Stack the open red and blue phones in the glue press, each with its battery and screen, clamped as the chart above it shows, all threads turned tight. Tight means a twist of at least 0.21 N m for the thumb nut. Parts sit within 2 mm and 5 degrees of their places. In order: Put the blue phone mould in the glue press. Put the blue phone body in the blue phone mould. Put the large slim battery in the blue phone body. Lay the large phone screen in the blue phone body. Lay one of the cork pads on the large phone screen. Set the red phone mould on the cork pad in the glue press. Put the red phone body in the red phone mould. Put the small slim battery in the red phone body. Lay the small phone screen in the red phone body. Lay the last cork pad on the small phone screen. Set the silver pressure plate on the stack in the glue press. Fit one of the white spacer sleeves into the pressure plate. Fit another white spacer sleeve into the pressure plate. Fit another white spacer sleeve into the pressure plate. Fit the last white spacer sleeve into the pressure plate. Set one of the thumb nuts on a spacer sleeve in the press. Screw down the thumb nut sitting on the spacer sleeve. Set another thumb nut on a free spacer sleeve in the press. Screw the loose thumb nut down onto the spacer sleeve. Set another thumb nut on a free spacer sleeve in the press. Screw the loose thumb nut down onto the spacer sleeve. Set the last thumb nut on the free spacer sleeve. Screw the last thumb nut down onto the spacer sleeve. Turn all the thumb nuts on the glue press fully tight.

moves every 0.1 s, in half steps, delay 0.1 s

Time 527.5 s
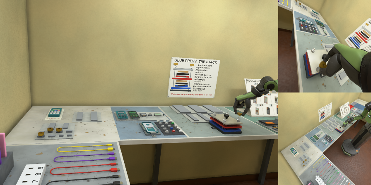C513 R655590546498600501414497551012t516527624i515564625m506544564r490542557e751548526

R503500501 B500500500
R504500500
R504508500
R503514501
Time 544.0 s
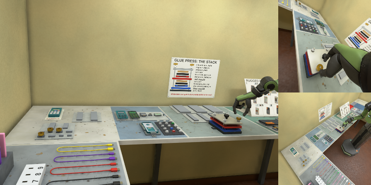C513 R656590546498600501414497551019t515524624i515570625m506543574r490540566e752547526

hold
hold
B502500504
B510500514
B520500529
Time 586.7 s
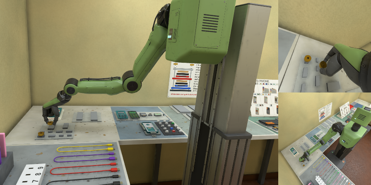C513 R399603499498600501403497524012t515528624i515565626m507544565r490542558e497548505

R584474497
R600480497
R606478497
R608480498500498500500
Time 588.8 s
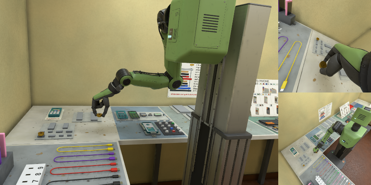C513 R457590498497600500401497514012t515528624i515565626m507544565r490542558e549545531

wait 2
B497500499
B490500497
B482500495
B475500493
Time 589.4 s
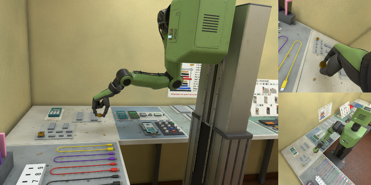C513 R460590499498600500401498515012t515528624i515565626m507544565r490542558e553545531

B467500491
B460500490
B454501488
B449501486
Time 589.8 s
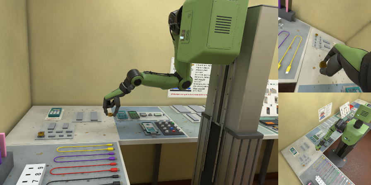C513 R476590505497600500402498517012t515528624i515565626m507544565r490542558e571545535

B444501486
B439501487
B435501485
B432501484
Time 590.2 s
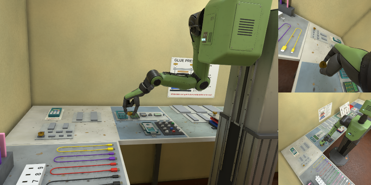C513 R502590514497600500402497522012t515528624i515565626m507544565r490542558e599545540

B429501482
B427501482
B427501482
B427501482
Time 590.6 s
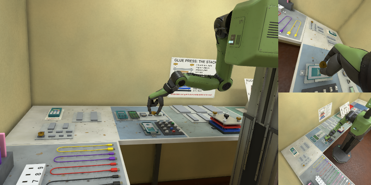C513 R535590524497600500404497527012t515528624i515565626m507544565r490542558e634545545

B427501481
B428501482
B430501482
B433501483
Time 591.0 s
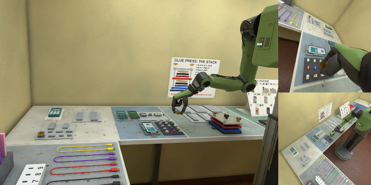C513 R570590532497600500405497532012t515528624i515565626m507544565r490542558e669545548

B437501484
B441501486
B447501487
B452501488
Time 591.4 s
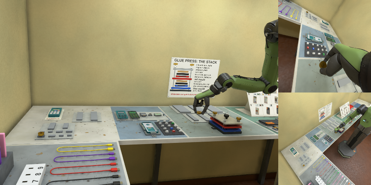C513 R599590537497600500407497536012t515528624i515565626m507544565r490542558e698545548

B458501490
B464501492
B472501494
B479500496
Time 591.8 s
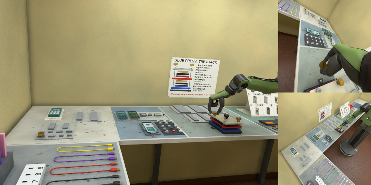C513 R619590540497600501408497539012t515528624i515565626m507544565r490542558e716545548

B486500498
hold
hold
hold
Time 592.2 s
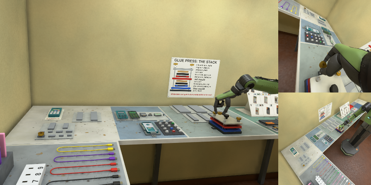C513 R624590540497600501408497540012t515528624i515565626m507544565r490542558e720545548

hold
hold
hold
hold
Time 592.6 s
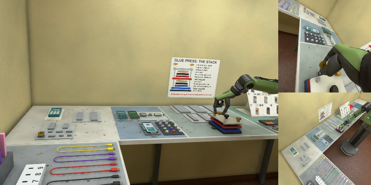C513 R624590540497600501408497540012t515528624i515565626m507544565r490542558e720545548

hold
R511496500
R524492500500498500500
R538496501500496500500
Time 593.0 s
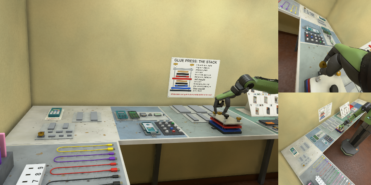C513 R625589540497600501408497540012t515528624i515565626m507544565r490542558e722543550

R542502501500494500500
R535514500500492500500
R522524499500492500500
R511520500500494500500
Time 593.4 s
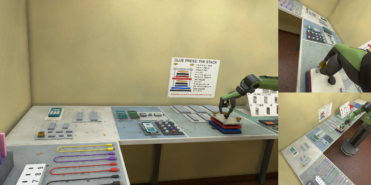C513 R633591541497600500406497535012t515528624i515565626m507544565r490542558e729538553

hold
hold
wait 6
R497500499
R496500500
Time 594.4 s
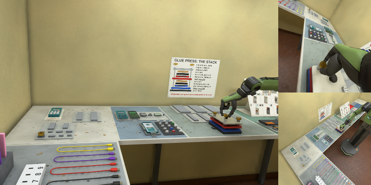C513 R633593541497600500406497533012t515528624i515565626m507544565r490542558e729538553

hold
hold
R500504500
R500508500
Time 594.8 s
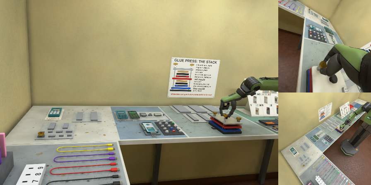C513 R633593541497600500406497534012t515528624i515565626m507544565r490542558e729538553

R500510500
R500510500500498500500
hold
hold
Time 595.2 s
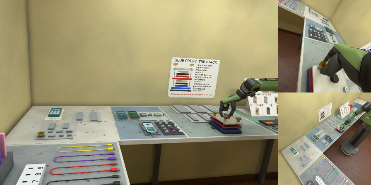C513 R633595541497600500406497533012t515528624i515565626m507544565r490542558e729539552

R500500500
hold
hold
R500506500
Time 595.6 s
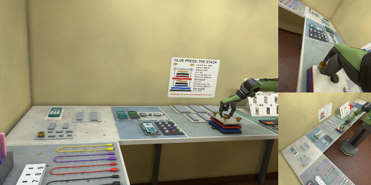C513 R633595541497600500406497533012t515528624i515565626m507544565r490542558e729539552

R500510500500498500500
R499508498
Rt500506499i501494498
Rt500502500i500498500
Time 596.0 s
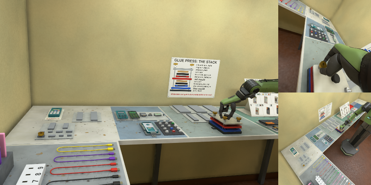C513 R633597541497600500405497532012t515528624i515565626m507544565r490542558e729539551

Rt500499500i500501500
Rt501498500i500502500
R500500500t501497500i500503500
Rt501496500i500504500
Rt500498500i500504500m500500502r500500501
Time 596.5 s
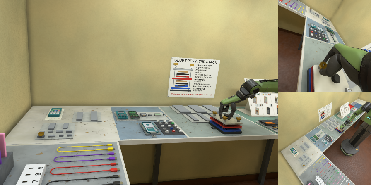C513 R633597541497600500405497532017t515524625i515568626m507544565r490542558e729539551

Rm500499505r500499504
Rm499500506r500499505
Ri500500499m499500506r500499505
Rm500500502r500499504
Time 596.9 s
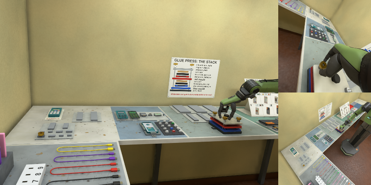C513 R633597541497600500405497532019t515523625i515571626m506544571r490541563e729539551

Ri500499500m500500502r500499503
Rm500500502
Rr500500501
Rm500500502
R504500500
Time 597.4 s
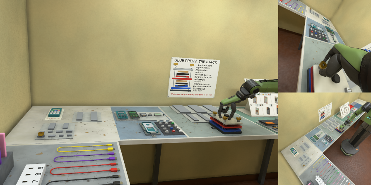C513 R633597541497600500405497532019t515523625i515570626m506543573r490540566e729539551

R526500508499500498500
R538500516
R496500526503500501500
R444500523507502506500i500497499
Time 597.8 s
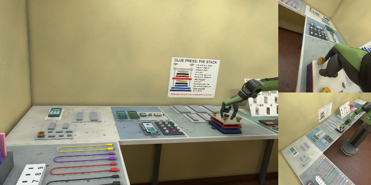C513 R636597544498600501405497532019t515523625i515571626m506543574r490540566e731535557

R434498485503502503500
R463500446497500497500
R516496438492496497500t506505500
R556496460493496499500t513511500
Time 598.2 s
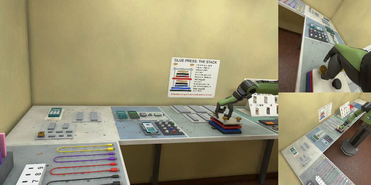C513 R630597537498600500405498531023t511518625i515570625m506543574r490540566e727544546

R563500509
R536502552500502500500t501502499
R486506563507504501500t499499500
R445502544508506503500t498499500i499486499
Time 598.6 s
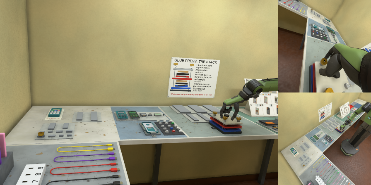C513 R636597544498600500405498531019t516525624i515573625m506543574r490540566e731535556

R436498489i500495500
R462498445497500499500i500499500
R514496439492496497500i500501500
R555496460492496497500t513509501
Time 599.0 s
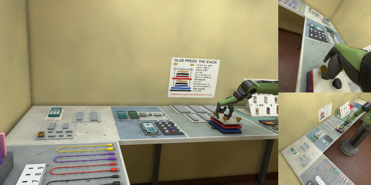C513 R630597537497600500405498532022t511519624i515569625m506543574r490540566e727544546

R562502512497498497500t506506500
R537502554501502502500t501502500
R488504562507504501500t499500500
R444502542508506503500i499486499
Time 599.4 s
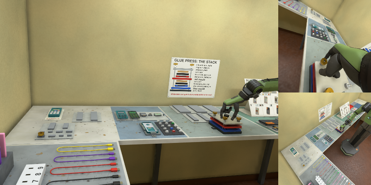C513 R636597543497600500405497531019t516525624i515573626m506543574r490540566e731535556

R434498490i500495499
R461498447499500498500i500499500
R514496439494496496500
R555496460492496497500t513510500
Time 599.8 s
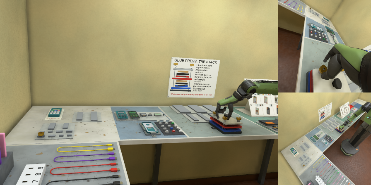C513 R630597537498600500405498531023t511519625i515569625m506543574r490540566e727544545

R562502512t506507499
R537502554501502502500t501501500
R488506562505504502500
R444502542508506503500i499487498
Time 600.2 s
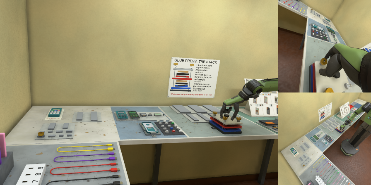C513 R636597544497600500405497531019t516524624i515573626m506543574r490540566e731535556

R434498490i500495499
R460498445499498498500i500499500
R514496439492496497500
R555496460492496497500t513510500i500501500
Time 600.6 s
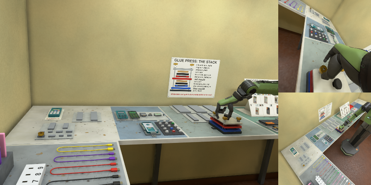C513 R630597537498600500405498531023t512519625i515569625m506543574r490540566e727544545

R562502512497498497500t506507499
R537502554501502502500t501502500
R488504562505506502500t499500500i499494499
R444502542508506503500t498499500i499487499
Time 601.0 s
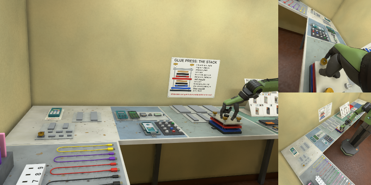C513 R636597544497600500405498532019t516525624i515573625m506543574r490540566e731535556

R436498489
R460498445499498498500i500499500
R514496439492496497500
R555496460490496498500t513510500
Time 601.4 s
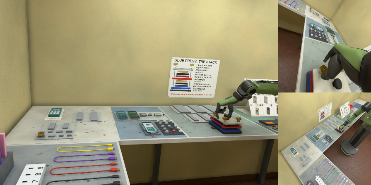C513 R630597537498600500405498531023t511519624i515569625m506543574r490540566e727544545

R562502512497498497500t506507500
R537502554501502502500t501502500
R488504562505506502500t499500500
R448502545508506503500t499499500i499487499
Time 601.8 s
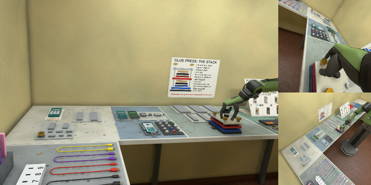C513 R636597543497600500405497532019t516525624i515573626m506543574r490540566e731535556

R460498498505502502500
R500498465499498498500i500499500
R514498467497498497500i500501500
Rt504501500
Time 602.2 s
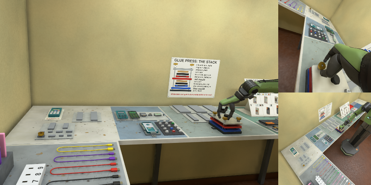C513 R632597541497600501405497532018t514523624i515569625m506543574r490540566e729540551

R502500499
hold
hold
Rt499500500
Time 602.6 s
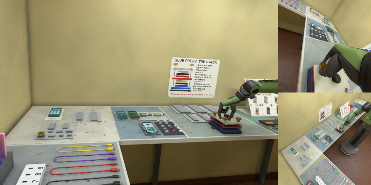C513 R633597541498600500405498532018t516524624i515570625m506543574r490540566e729540550

hold
hold
R524500509
R539500520497500499500
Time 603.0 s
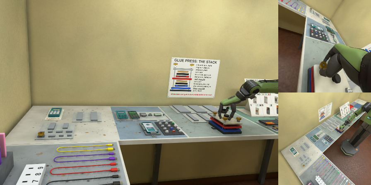C513 R634597541498600500405498532018t515524624i515570625m506543574r490540566e730538552

R499500527501500502500
R446500522507502506500
R434500485503502503500
R461500447498500496500
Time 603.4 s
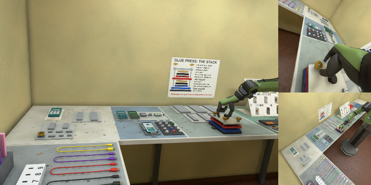C513 R629598544496600502406496533022t509520624i515570625m506543574r490540566e726541552

R515496441494496496500t507504500
R556494460493496499500t515510501
R564500511t508508500
R536502552501502502500t501502500
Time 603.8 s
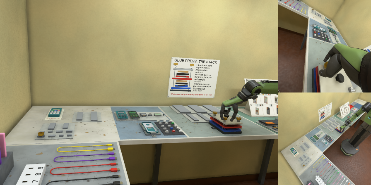C513 R636597537497600498405498530021t517524625i516576626m506543574r490540566e732539549

R486506561505504502500t498500500i499493499
R444504542508506503500i500486499
R436498489i500495499
R462496445499500498500i500499500
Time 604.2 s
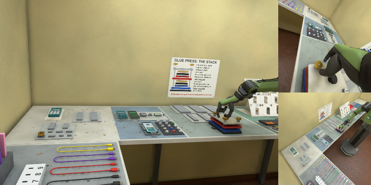C513 R629598544497600502406496533019t509522624i515568625m506543574r490540566e726541552

R514496439492496497500t506502500i500501500
R555496460492496497500t514509500
R562502512497498497500
R537500554501502502500t501502500
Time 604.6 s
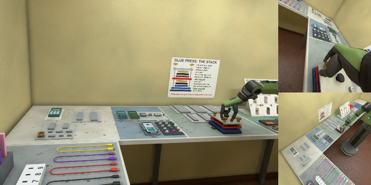C513 R636597537498600498405498530021t516524624i517575626m506543574r490540566e732539549

R488504562505504502500t499500500
R444504542508506503500i499487498
R434498490i500495499
R460498445499500498500i499499500
